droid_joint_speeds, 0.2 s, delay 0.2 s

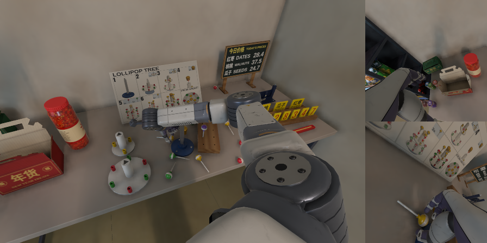R joints 58 57 -79 89 37 -91 94, 530 -455 21, -23 -12 -97, 49 -87 0, 23, tips 15 20 124, 15 73 125, 6 44 74, -10 40 66, -21 39 60. L joints 117 18 -74 68 77 -98 47, 623 80 547, 0 0 -100, -100 0 0, 96, tips 15 12 123, 21 -106 124, 4 -106 125, -13 -107 122, -28 -104 102. Torso joints 694. Base. Head -48 42. Camera 106 -63 632, 50 -56 -66, -75 -66 0

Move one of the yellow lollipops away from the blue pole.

[0.00, 0.00, 0.00, 0.00, 0.00, 0.00, 0.00, 0.83, 0.001, 0.025, -0.002, 0.000, -0.021, 0.000, 0.000, 0.000, 0.000, 0.000, 0.000, 0.000, 0.000, 0.000, 0.000, 0.00, 0.00, 0.00, 0.00, 0.00, 0.00, 0.00, 0.00, 0.000, 0.000, 0.000, 0.000, 0.000, 0.000, 0.000, 0.000, 0.000, 0.000, 0.000, 0.000, 0.000, 0.000, 0.000, 0.000, 0.000, 0.000, 0.00, 0.00, 0.00]
